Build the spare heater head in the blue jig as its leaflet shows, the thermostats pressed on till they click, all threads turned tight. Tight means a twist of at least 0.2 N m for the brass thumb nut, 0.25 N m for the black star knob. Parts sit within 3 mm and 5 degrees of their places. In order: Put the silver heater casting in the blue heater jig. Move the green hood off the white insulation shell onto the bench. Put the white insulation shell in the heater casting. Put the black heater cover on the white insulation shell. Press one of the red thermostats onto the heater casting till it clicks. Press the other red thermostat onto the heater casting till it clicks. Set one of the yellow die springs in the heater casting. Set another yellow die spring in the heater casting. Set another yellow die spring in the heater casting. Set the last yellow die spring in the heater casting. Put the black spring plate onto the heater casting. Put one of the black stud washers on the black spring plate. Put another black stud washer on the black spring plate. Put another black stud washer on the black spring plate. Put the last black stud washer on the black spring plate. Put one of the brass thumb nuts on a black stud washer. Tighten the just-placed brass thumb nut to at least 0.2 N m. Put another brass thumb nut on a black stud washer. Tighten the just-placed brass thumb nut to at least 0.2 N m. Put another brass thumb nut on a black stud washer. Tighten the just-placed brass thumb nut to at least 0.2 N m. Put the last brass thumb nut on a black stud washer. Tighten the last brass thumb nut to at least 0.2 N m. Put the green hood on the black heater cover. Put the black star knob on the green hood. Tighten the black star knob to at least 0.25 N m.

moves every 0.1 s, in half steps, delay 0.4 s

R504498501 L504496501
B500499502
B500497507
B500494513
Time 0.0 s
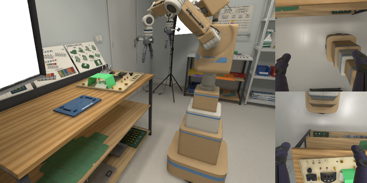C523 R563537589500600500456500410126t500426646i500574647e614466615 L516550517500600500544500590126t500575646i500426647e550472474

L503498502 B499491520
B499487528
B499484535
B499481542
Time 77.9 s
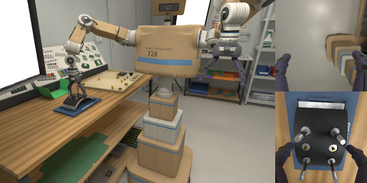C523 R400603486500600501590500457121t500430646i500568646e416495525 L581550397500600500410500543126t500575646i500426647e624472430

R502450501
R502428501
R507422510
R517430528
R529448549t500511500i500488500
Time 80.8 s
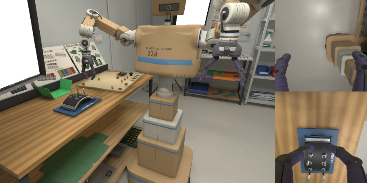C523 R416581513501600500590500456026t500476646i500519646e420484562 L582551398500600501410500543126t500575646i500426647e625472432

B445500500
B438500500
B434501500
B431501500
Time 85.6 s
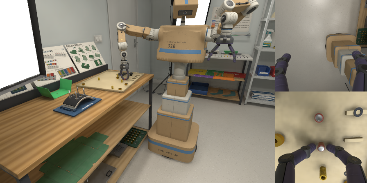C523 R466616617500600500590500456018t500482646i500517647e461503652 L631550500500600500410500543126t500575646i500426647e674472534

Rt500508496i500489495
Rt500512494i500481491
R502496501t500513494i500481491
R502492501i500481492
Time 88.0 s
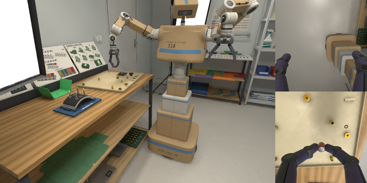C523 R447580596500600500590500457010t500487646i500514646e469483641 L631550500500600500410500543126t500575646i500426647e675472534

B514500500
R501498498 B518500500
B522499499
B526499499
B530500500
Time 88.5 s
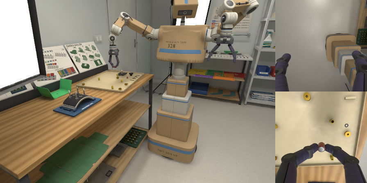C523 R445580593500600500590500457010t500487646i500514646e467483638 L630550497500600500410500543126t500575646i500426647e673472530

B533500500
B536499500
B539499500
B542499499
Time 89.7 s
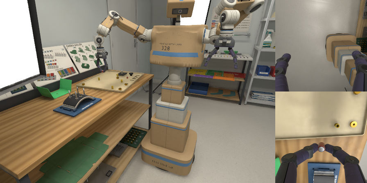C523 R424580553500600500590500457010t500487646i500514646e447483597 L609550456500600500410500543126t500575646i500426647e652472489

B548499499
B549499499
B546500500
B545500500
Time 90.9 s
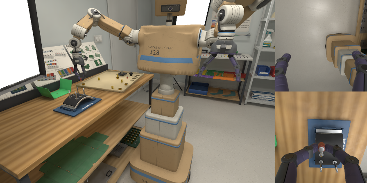C523 R399580503500600500590500456010t500487646i500514646e421483548 L583550406500600500410500544126t500575646i500426647e627472439

B516500499
B512500499
B508500500
hold
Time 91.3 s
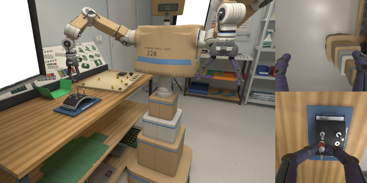C523 R394580494500600500590500456010t500487646i500514646e417483539 L578550396500600500410500544126t500575646i500426647e622472430

hold
hold
R504514498
R503532492
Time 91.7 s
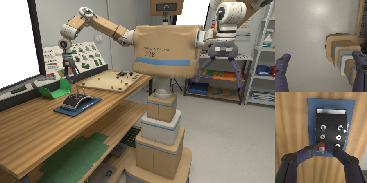C523 R392580491500600500590500456010t500487646i500514646e415483536 L576550393500600500410500544126t500575646i500426647e620472427

R503550492
R504558495500498500500
R504550498
R503534500
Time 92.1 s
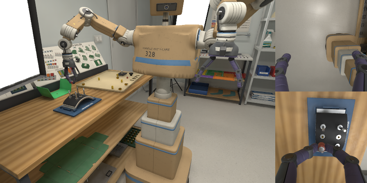C523 R393583491500600500590500456010t500487646i500514646e414485534 L577550394500600500410500544126t500575646i500426647e620472426

R503516502
hold
hold
hold
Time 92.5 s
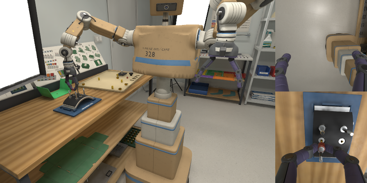C523 R393594489500600501590500457010t500487646i500514646e412491530 L576550393500600500410500544126t500575646i500426647e620472427

hold
R503496500
hold
hold
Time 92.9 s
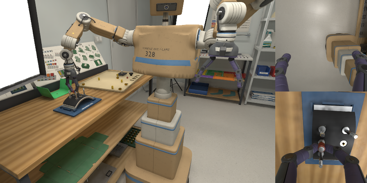C523 R393595489500600500590500457010t500487646i500514646e412491531 L576550393500600500410500544126t500575646i500426647e620472427

hold
R503496502494500505500
R503496502490500510500
R502496504491500508500
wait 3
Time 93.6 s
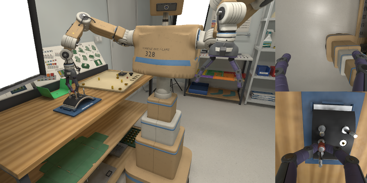C523 R393595489497600497590502457010t500487646i500514646e412491533 L576550393500600500410500544126t500575646i500426647e620472427

R503498500t500521490i500471484
R503498502500502503500t500531481i500458470
R503502502t500532479i500456467
R502504501i500455467
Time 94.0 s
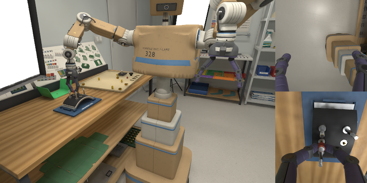C523 R393595489495600495590502457010t500487646i500514646e412491535 L576550393500600500410500544126t500575646i500426647e620472427

R502508501t500531480
R502508501t500530481
R503510502
R503508502
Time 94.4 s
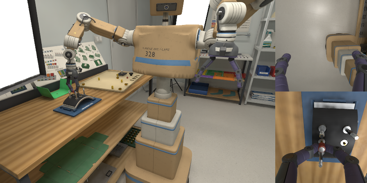C523 R393596489494600496590503456007t500489644i500513645e411491534 L576550393500600500410500544126t500575646i500426647e620472427

R502508501
R502508501
R503508502
R503508502
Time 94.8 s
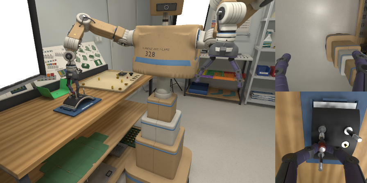C523 R393598489494600496590503456007t500489644i500513645e411493533 L576550393500600500410500544126t500575646i500426647e620472427

R503508502
R503508502
hold
hold
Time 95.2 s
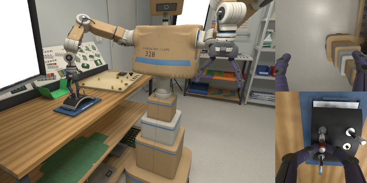C523 R393600489494600495590503456007t500489644i500513645e411494533 L576550393500600500410500544126t500575646i500426647e620472427

R503510502
R503512502
hold
R503512502
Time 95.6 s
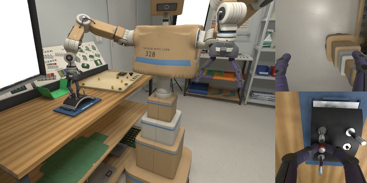C523 R393600489494600495590504456007t500489644i500513645e411494533 L577550393500600500410500544126t500575646i500426647e620472426

hold
hold
R503504502
R503498502
R503496502
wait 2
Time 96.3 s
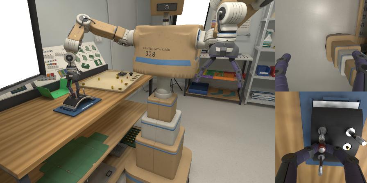C523 R393600489494600496590504456007t500489644i500513645e411494532 L577550393500600500410500544126t500575646i500426647e620472426

hold
R503494502
hold
hold
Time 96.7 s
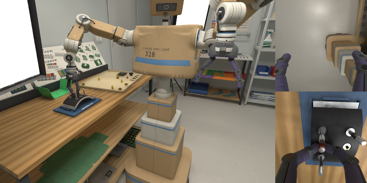C523 R393600489494600495590503456007t500489645i500513645e411494533 L576550393500600500410500544126t500575646i500426647e620472427

Rt500524486i500464478
Rt500509497i500486495
Rt500499500i500501500
Rt500497500i500503500
Rt500496499i500504500
hold
Ri500502500
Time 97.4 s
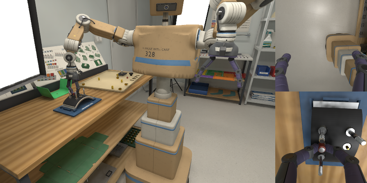C523 R393600489494600495590503456009t500488645i500514646e411493533 L576550393500600500410500544126t500575646i500426647e620472427

Ri500502500
R503494500
R502480501i500501500
R502464501t500499500
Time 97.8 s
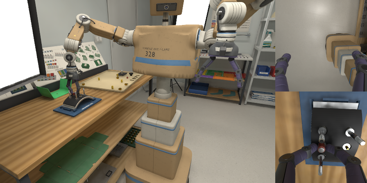C523 R393600489494600496590503456017t500483645i500517646e411493533 L576550393500600500410500544126t500575646i500426647e620472427

R503444502t500497501i500501501
R508432506
R516434519t500497501i500502501
R529444534504500498500t500497501i500503500
R542460554505500496500
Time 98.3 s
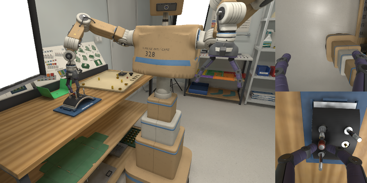C523 R393595489494600495590503456019t500483645i500518646e412490535 L576550393500600500410500544126t500575646i500426647e620472427

R554472568505500494500
R559484574505502494500t500499500
R556492569506502495500
R545498556
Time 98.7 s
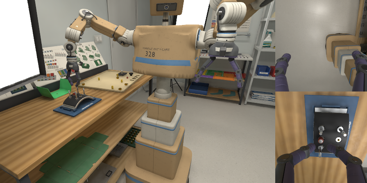C523 R398582496495600496590503456026t500479646i500521646e414484545 L576550393500600500410500544126t500575646i500426647e620472427

R531498538504500495500
R517498520
hold
hold
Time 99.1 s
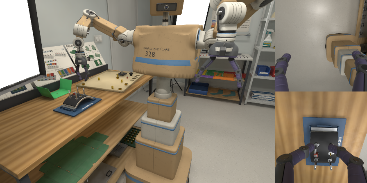C523 R409580509498600499590501456028t500478646i500522646e416486558 L576550394500600500410500544126t500575646i500426647e620472426

hold
hold
B496500500
B489500500
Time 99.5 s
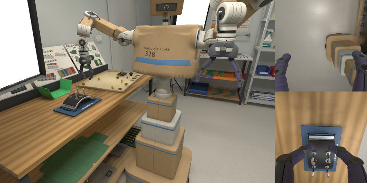C523 R411580511500600500590500456028t500478646i500522646e416486560 L576550393500600500410500544126t500575646i500426647e620472426

R504496505 B481500500
B473500501
B465500501
B457500501
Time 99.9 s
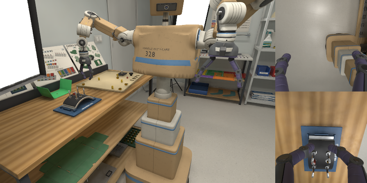C523 R411581512500600500590500456028t500478646i500522646e417486562 L577551394500600501410500544126t500575646i500426647e621472428

B450501501
B444501501
B439500501
B435500501
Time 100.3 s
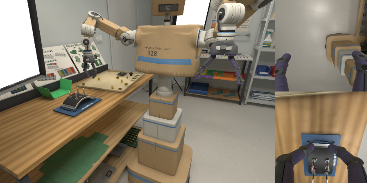C523 R417580523500600500590500456028t500478646i500522646e423486575 L582550405500600500410500544126t500575646i500426647e627472441

B431500501
B428501501
B425501501
B425500501
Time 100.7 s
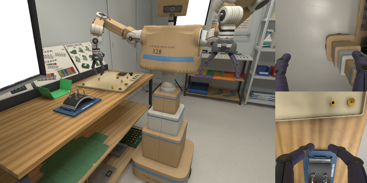C523 R428580544500600500590500456028t500478646i500522646e434486596 L594550427500600500410500543126t500575646i500426647e638472463

B424500501
B426500501
B429501501
B432501501
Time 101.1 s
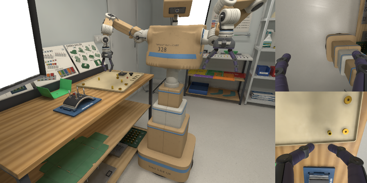C523 R443580574500600500590500457028t500478646i500522646e447486623 L609550457500600500410500543126t500575646i500426647e652472491

B436500501
B441500501
B446500501
B452500501
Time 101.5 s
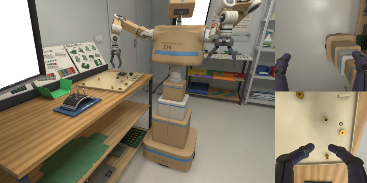C523 R456580601500600500590500457028t500478646i500522646e460486649 L622550484500600500410500543126t500575646i500426647e665472518

B459500501
B466501501
B474500501
B483500500
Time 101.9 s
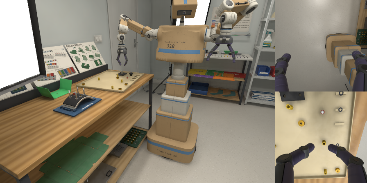C523 R466580621500600500590500457028t500478646i500522646e469486669 L633550505500600500410500543126t500575646i500426647e675472538

B491500500
hold
hold
hold
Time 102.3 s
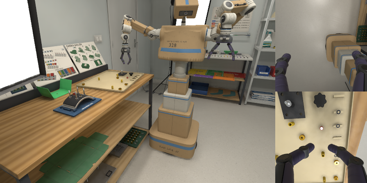C523 R470580630500600500590500457028t500478646i500522646e474486679 L638550515500600500409500542126t500575646i500426647e680472549

hold
R502500504
R503516502
R502534501
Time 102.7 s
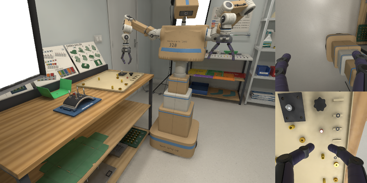C523 R471580631500600500590500457028t500478646i500522646e475486680 L638551516500600501409500542126t500575646i500426647e681472550

R502552501
R502564501
R504570501
R504570501
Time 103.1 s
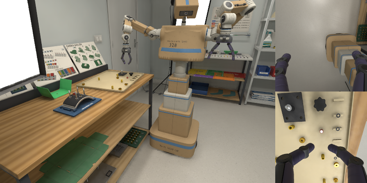C523 R471583631500600500590500457028t500478646i500522646e474488679 L638550516500600500409500542126t500575646i500426647e681472550

R503570502
R502568501
R502560501
R502550501
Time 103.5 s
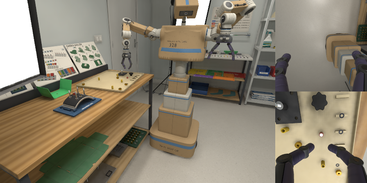C523 R471599631500600500590500457028t500478646i500522646e470496674 L638550516500600500409500542126t500575646i500426647e681472550

R503536500
R503526500
R503512502
hold
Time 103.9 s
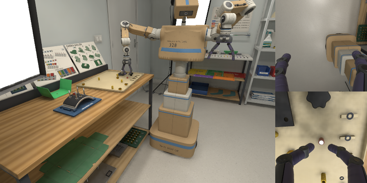C523 R471611631500600500590500457028t500478646i500522646e467502668 L638550516500600500409500542126t500575646i500426647e681472550

hold
hold
Rt500505500i500496500
hold
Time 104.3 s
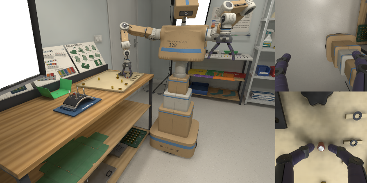C523 R471616631500600500590500457028t500478646i500522646e467504667 L638550516500600500409500542126t500575646i500426647e681472550

Rt500505500i500496500
Rt500505500i500496500
Rt500505500i500496500
Rt500505500i500496500
